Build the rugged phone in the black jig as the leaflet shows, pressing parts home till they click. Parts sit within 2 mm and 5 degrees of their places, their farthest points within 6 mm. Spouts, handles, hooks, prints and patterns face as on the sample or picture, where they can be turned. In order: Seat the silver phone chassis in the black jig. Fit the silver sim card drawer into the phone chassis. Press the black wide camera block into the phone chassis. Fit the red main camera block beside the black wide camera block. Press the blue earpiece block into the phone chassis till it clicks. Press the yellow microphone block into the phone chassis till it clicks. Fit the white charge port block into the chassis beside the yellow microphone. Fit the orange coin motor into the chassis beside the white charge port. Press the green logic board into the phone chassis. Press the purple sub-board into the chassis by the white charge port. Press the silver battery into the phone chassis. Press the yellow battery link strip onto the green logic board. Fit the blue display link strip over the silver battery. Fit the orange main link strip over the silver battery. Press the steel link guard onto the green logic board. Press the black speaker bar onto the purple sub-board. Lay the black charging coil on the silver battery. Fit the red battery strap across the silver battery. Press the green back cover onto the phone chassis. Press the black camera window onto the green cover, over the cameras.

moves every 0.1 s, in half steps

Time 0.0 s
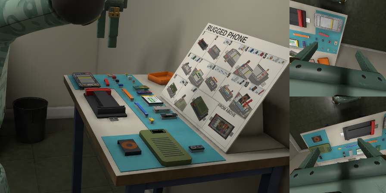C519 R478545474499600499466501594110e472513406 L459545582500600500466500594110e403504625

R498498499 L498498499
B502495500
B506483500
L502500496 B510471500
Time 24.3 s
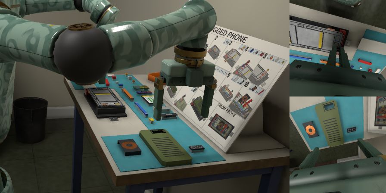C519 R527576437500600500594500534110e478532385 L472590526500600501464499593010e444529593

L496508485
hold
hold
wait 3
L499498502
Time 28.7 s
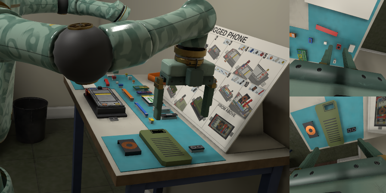C519 R527576437500600500594500534110e478532385 L479593577500600500465500594030e419537618

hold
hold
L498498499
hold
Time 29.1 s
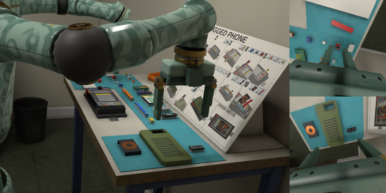C519 R527576437500600500594500534110e478532385 L480594578500600500465500594030e419537618

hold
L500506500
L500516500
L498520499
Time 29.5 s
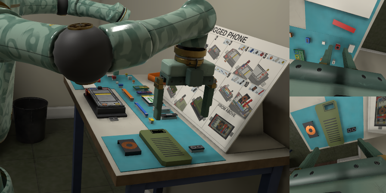C519 R527576437500600500594500534110e478532385 L480595578500600500465500594030e419538618

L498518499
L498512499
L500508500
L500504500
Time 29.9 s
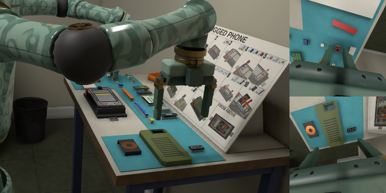C519 R527576437500600500594500534110e478532385 L479598578500600500465500594030e419540618

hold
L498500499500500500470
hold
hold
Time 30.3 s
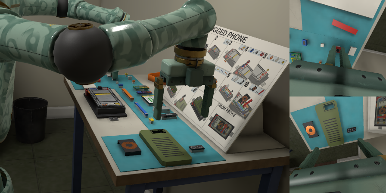C519 R527576437500600500594500534110e478532385 L479599578500600500465500594013e419540618

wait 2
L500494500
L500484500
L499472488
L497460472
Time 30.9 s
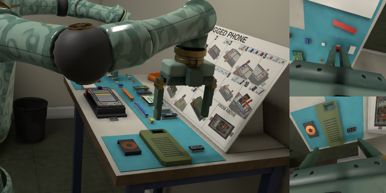C519 R527576437500600500594500534110e478532385 L480596577500600500465500594013e420538618

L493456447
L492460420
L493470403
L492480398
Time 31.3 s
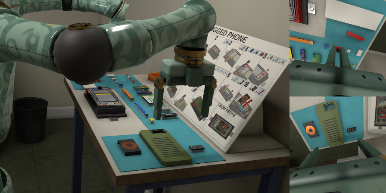C519 R527576437500600500594500534110e478532385 L479588564500600501465499594013e427531612

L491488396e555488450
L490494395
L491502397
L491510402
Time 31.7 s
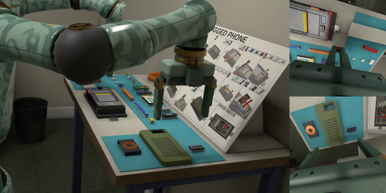C519 R527576437500600500594500534110e478532385 L477587539500600501465499594013e439528600

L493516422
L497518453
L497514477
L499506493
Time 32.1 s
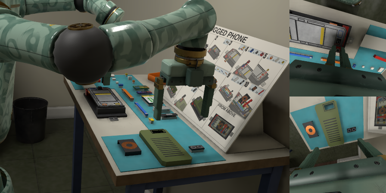C519 R527576437500600500594500534110e478532385 L476590527500600500465500593013e445529592

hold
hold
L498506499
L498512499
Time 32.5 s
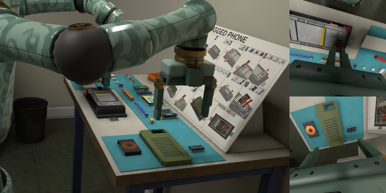C519 R527576437500600500594500534110e478532385 L476591527500600500465500594013e445530592

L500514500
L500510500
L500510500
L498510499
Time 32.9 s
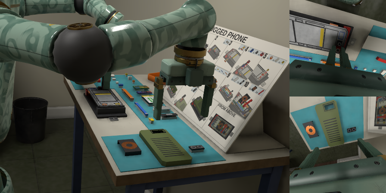C519 R527576437500600500594500534110e478532385 L476593527500600500465500594013e445531592

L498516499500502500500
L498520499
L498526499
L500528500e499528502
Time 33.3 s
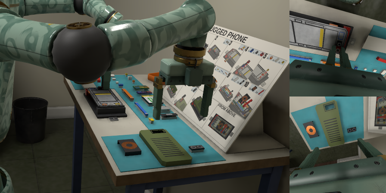C519 R526576437500600500594500534110e478532385 L476593527501600501465500594013e445532592

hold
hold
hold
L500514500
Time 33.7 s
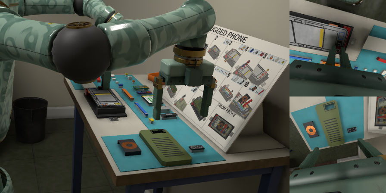C519 R526576437500600500594500534110e478532385 L476594527501600500465500594013e445533592

L500504500499500502510
L498502499500500500507
hold
hold
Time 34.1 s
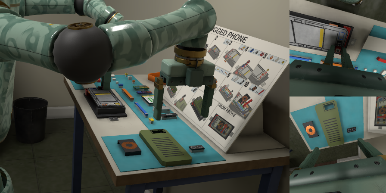C519 R527576437500600500594500534110e478532385 L476594527500600500465500594020e445533592

L498498499
L500488500
L501474503
L505470518
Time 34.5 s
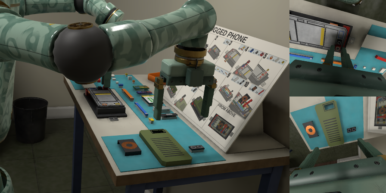C519 R527576437500600500594500534110e478532385 L476590528500600500465500594020e445531592

L511474535500500500506
L520486555
L526496570
L528506576
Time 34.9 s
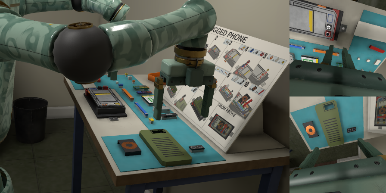C519 R527576437500600500594500534110e478532385 L480588538500600500465500594026e440529599

L528512576500498500500
L528520571
L524526565
L517524547e486528516
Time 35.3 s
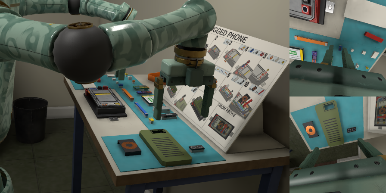C519 R527576437500600500594500534110e478532385 L486593555500600500465500594026e435534605

L508518526
L502510510
hold
hold
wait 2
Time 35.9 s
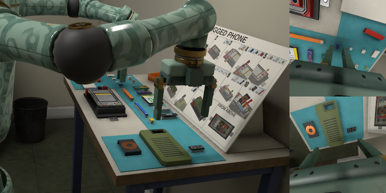C519 R527576437500600500594500534110e478532385 L487595557500600500465500594026e434537606

L501500498
hold
L499498497
hold
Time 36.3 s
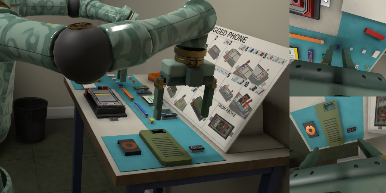C519 R527576437500600500594500534110e478532385 L487595557500600500465500594026e434537606

hold
hold
L499508502
L499516502
L499518502
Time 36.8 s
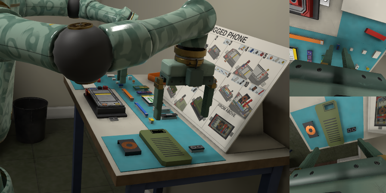C519 R527576437500600500594500534110e478532385 L487596557500600500465500594026e434538606

L498514499
L498510499
L498506499
hold
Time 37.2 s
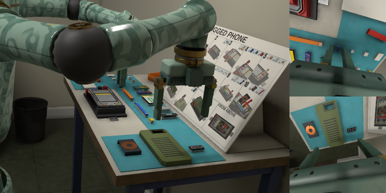C519 R527576437500600500594500534110e478532385 L487599557500600500465500594026e434540606

hold
L500498500500500500474
hold
hold
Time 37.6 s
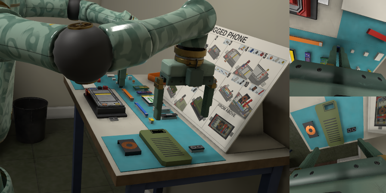C519 R527576437500600500594500534110e478532385 L487599557500600500465500594009e434540606

hold
hold
L498490499
L496480498
L490466487
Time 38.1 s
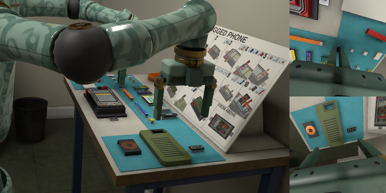C519 R527576437500600500594500534110e478532385 L487597557500600500465500594009e434538606

L481456470
L467456446
L454466427
L445478417
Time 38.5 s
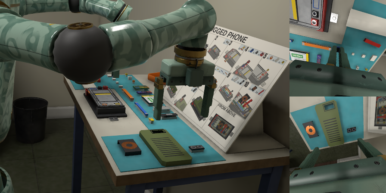C519 R527576437500600500594500534110e478532385 L481589546501600500465500594009e437531603

L445490412
L447502413e531492459
L450510421e532500457
L464514443
